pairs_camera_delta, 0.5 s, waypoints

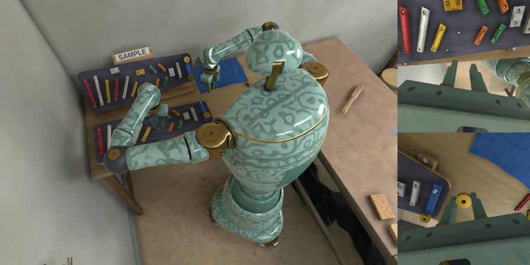R 61 -229 1323, 5 55 84, 53 -73 44, 30. L -181 -35 1164, 5 54 84, 100 -3 -4, 27. Base. Camera 1120, -5 -54 -84

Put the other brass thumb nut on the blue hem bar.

R: position x=-49 y=+54 z=-10 rotation rx=+0.1 ry=-1.9 rz=-1.9 grip=-30 | L: position x=+1 y=+0 z=+1 rotation rx=-0.3 ry=+0.0 rz=+0.0 | base forward=+0 left=+0 turn_left=+0.0
